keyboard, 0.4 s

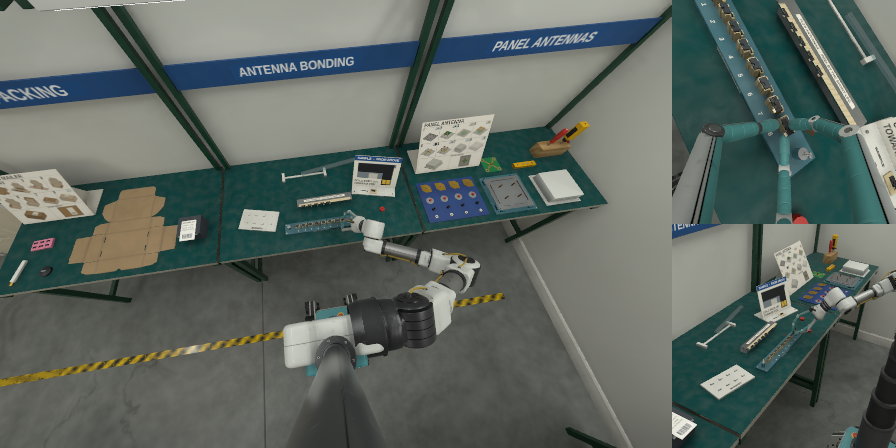R 41 1105 525, -41 77 50, 72 -7 69, 15, tips 0 -14 199, 12 7 199, -12 7 199. Base. Camera 1160, 0 91 42, 100 0 0

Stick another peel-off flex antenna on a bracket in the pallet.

> a3 r2 w5 k7 q8 l1
